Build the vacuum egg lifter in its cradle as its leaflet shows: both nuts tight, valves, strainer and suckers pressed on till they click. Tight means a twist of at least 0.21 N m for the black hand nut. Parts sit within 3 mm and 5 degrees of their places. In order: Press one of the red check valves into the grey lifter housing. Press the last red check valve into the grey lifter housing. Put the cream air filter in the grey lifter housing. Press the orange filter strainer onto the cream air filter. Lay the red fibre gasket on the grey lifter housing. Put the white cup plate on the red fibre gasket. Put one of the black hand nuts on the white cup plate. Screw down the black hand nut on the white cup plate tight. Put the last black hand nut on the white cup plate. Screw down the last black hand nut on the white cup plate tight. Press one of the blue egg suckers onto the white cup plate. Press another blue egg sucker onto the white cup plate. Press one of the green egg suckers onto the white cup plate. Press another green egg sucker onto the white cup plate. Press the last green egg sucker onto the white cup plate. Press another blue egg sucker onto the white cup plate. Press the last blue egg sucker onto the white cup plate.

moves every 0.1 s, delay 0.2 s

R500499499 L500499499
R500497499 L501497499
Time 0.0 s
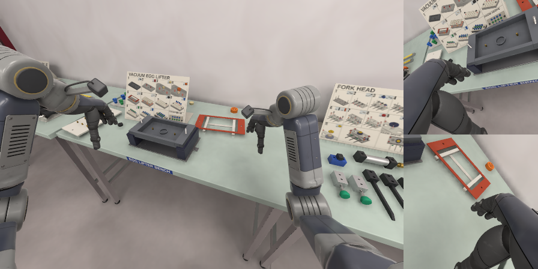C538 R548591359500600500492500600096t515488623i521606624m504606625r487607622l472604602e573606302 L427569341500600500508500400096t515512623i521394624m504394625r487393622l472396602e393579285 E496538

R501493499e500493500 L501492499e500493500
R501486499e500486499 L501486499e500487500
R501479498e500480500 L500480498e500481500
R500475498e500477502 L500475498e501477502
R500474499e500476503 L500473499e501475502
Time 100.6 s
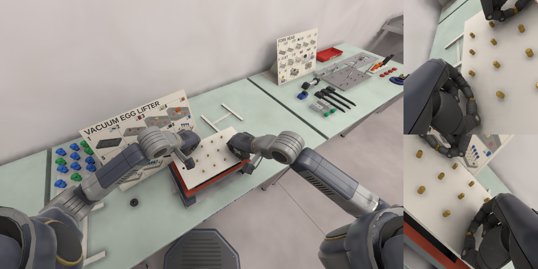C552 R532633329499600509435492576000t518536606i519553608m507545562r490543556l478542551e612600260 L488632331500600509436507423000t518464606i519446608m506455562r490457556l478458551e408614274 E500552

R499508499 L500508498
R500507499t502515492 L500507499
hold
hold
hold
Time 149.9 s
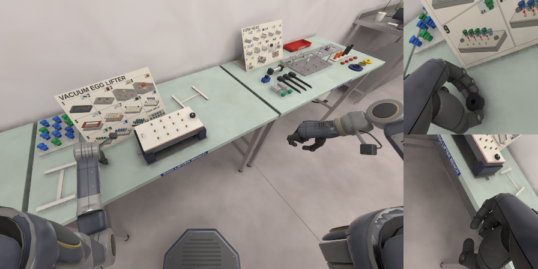C552 R590619330500600501409500541008t517531607i518563608m507543574r490540566l479539559e625578246 L380663338500600500582500443024t515473624i524434625m507435625r490460566l478461559e428630250 E500552

L521473507500506500500t502483495i498511497m500509497r500500497
L530471511500511500500r500500497l501500498
L535471513500513500500r500500497l500500498e490496508
L537472513500513500500i499511497r500500497l500500498
L537472513500513500500
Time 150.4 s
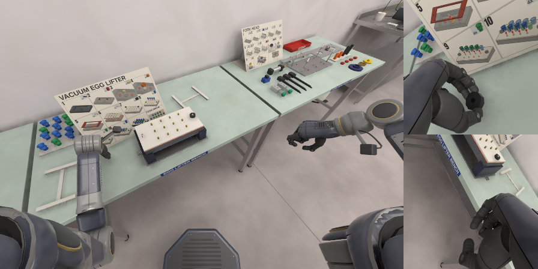C552 R590619330500600501409500541008t517530607i518563608m507543574r490540566l479539559e625578246 L389653341500600500577500436021t516471624i523434625m506436625r490460561l479461555e426629252 E500552

L538473513500513500500r500499498l500499498
L538474513500513499500
L538475514500513499500
L539477514500513500500t501482495r500499499l500499499
L540481514500512500500e492489524
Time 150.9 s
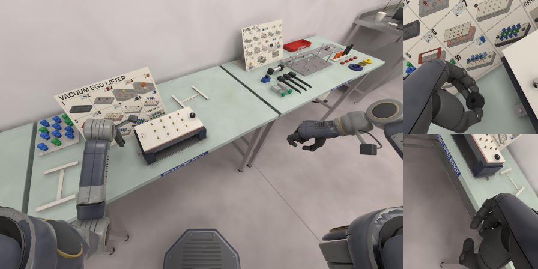C552 R590619330500600501409500541008t517530607i518563608m507543574r490540566l479539559e625578246 L410638349499600500559501419021t516471624i524434625m506436625r490460558l479460552e421626259 E500552

L536489513500509499500e495490521
L529496510500505499500r499499499l500499499
L517499505
hold
hold
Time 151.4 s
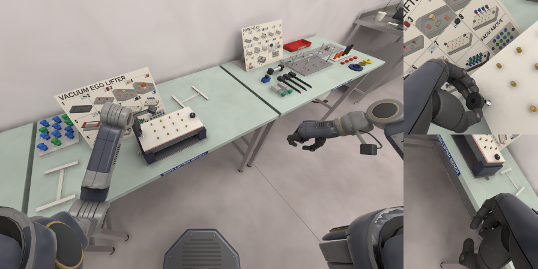C552 R590619330500600501409500541008t517530607i518563608m507543574r490540566l479539559e625578246 L430630356500600500543500410021t515471624i524435625m506436625r490458557l478459551e419621270 E500552

hold
hold
L497500500
L495500500
L496501499
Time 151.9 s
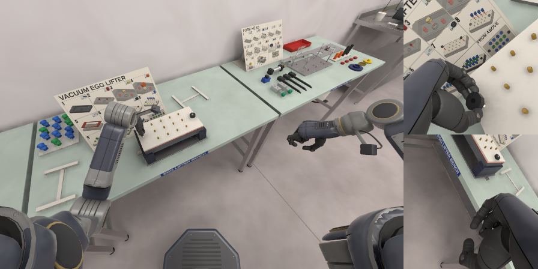C552 R590619330500600501409500541008t517530607i518563608m507543574r490540566l479539559e625578246 L431630357500600500543500410021t515471624i524435625m506436625r490458556l478458551e419621271 E500552

L498504499
L499506499
L499507499
L499507499t503482494m500508497r500499500
L499507499
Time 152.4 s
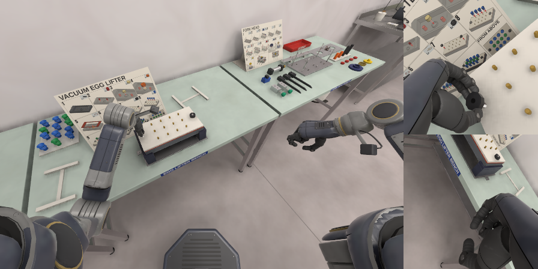C552 R590619330500600501409499541008t517530607i518563608m507543574r490540566l479539559e625578246 L430632357500600500543500410021t515471624i524435625m506436625r490458556l478458551e419622269 E500552

L499509499
L499510499
L500511499
L500512499
hold
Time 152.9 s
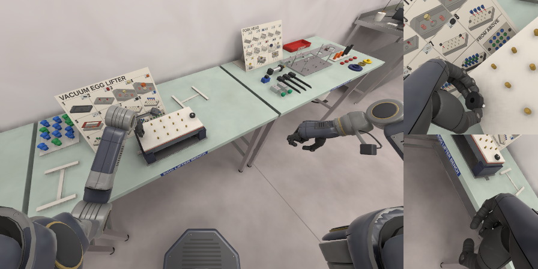C552 R589620330500600501409499541008t517530607i518563608m507543574r490540566l479539559e624578247 L429634358500600501543501410020t515471623i524435625m506436625r490457556l478458550e420623269 E500552

hold
Lm500504498
L499499499
L499499499500504500500
L499499499500523500500
